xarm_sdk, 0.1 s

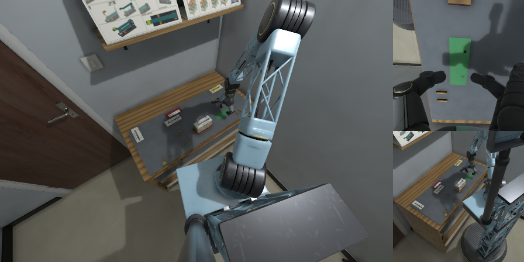R 614 -240 872, 0 0 -100, 95 32 0, 52, tips 0 -39 161, 30 122 160, 0 36 163, -30 123 159. Base. Camera 3 184 1736, 48 -14 -86, -28 -96 0
arm.set_servo_cartesian([614.3, -240.1, 871.5, 179.9, 0.0, 108.7])
arm.set_gripper_position(292)
arm.move_thumb(0.0, -39.2, 161.1)
arm.move_index(30.3, 121.8, 159.6)
arm.move_middle(0.0, 36.5, 163.1)
arm.move_ring(-30.3, 122.7, 158.9)
base.move(0.0, 0.0, 0.0)

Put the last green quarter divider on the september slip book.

arm.set_servo_cartesian([614.9, -240.3, 841.5, 179.9, 0.1, 108.7])
arm.move_thumb(0.0, -38.7, 160.6)
arm.move_index(30.3, 125.5, 155.9)
arm.move_middle(0.0, 36.7, 163.2)
arm.move_ring(-30.3, 125.2, 156.4)
base.move(0.1, 0.0, 0.0)
